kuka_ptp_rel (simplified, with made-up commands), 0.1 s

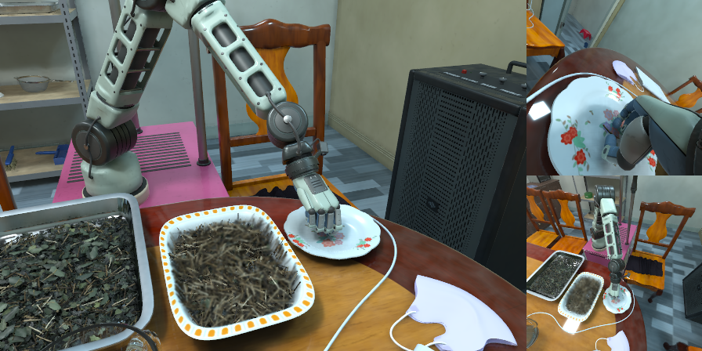R joints -51 28 -15 105 -41 16 65, 823 341 5, 4 2 -100, 98 21 5, 6, tips 15 26 90, 15 53 92, 6 37 62, -8 34 56, -18 33 50. Camera 1377 40 451, -84 27 -46, 31 95 0

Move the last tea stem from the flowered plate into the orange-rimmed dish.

PTP_REL {A1 0.12, A2 0.05, A3 0.03, A4 -0.03, A5 0.01, A6 -0.06, A7 -0.07}
GRIP(6.3)
